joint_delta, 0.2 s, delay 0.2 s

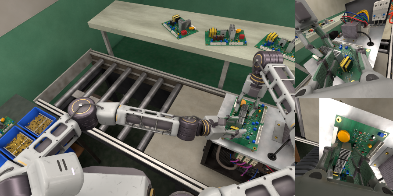R joints 106 77 -103 84 -77 105 33, 498 -552 1203, -25 14 -96, -43 -90 -2, 44. L joints 85 -19 -99 79 31 -27 -118, 398 -492 1207, 25 -89 -38, -96 -28 2, 49. Torso joints 514. Camera -10 -245 1932, 61 15 -78, 8 -99 -12

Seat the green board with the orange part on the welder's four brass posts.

R550492479494509526505504 L503553519582493466501503 T504
